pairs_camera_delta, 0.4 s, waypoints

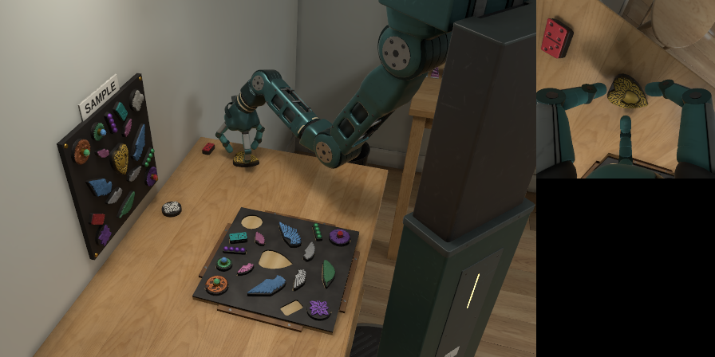R -71 -75 1533, 0 79 61, 96 17 -22, 63, tips 0 -39 146, 34 20 146, -34 20 146. Base. Camera 906, 0 -79 -61

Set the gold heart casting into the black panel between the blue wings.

position x=-1 y=+20 z=+13 rotation rx=+0.5 ry=-1.8 rz=+2.4 grip=-1 thumb thumb_x=+0 thumb_y=+0 thumb_z=+0 index index_x=+0 index_y=+0 index_z=+0 middle middle_x=+0 middle_y=+0 middle_z=+0 | base forward=+0 left=+0 turn_left=+0.0
